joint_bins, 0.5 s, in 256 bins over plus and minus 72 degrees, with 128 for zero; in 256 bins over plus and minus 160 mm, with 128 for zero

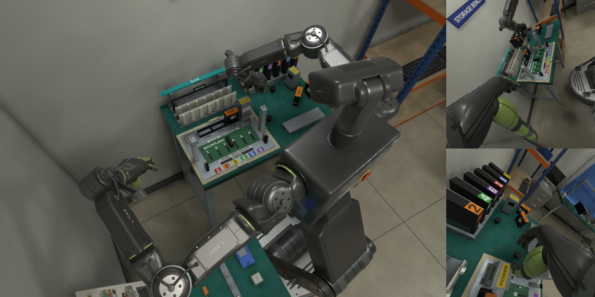R joints 97 14 -115 75 -86 105 -14, 503 -158 122, 1 0 -100, -32 -95 0, 42, tips 15 19 124, 24 75 125, 6 75 125, -10 40 66, -21 39 59. L joints 136 97 -116 98 -61 89 128, 346 448 271, -1 -1 -100, -49 87 -1, 96, tips 15 12 123, 21 -106 124, 4 -106 125, -13 -107 122, -28 -104 102. Torso joints 463. Base. Camera -139 502 1136, 42 -31 -85, -63 -78 -2

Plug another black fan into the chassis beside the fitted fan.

129 161 121 143 135 124 149 100 127 123 129 128 128 129 129 128 129 128 128 129 128 128 130 128 128 128 127 128 128 128 255 128 128 128 128 128 128 128 128 128 128 128 128 128 128 128 127 128 128 128
